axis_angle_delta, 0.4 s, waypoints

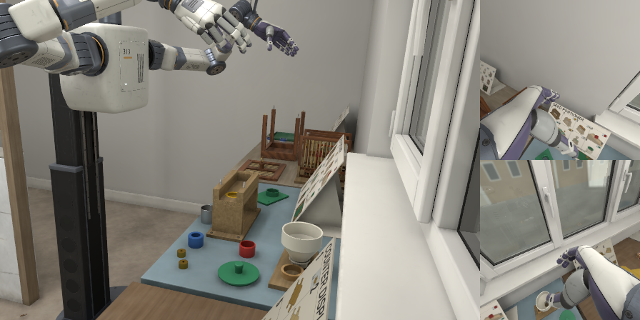R 567 -310 594, 50 50 -70, 71 -70 0, 64, tips 15 7 125, 24 86 125, 6 86 126, -10 40 66, -21 39 59. L 567 316 592, 50 -50 -71, -71 -71 0, 96, tips 15 12 123, 21 -106 124, 4 -106 125, -13 -107 122, -28 -104 102. Base. Camera 819 -1156 585, -25 93 -28, 96 27 5

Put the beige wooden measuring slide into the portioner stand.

right position: 0.0 -0.3 -0.1; rotation: 0.89 -0.06 -0.45 0.1; gripper: 6.4; thumb: 0.0 0.0 0.0; index: 0.0 0.0 0.0; middle: 0.0 0.0 0.0; ring: 0.0 0.0 0.0; little: 0.0 0.0 0.0
left position: 0.0 -0.3 0.1; rotation: 0.89 -0.18 -0.41 0.1
base: 0.0 0.0 0.0
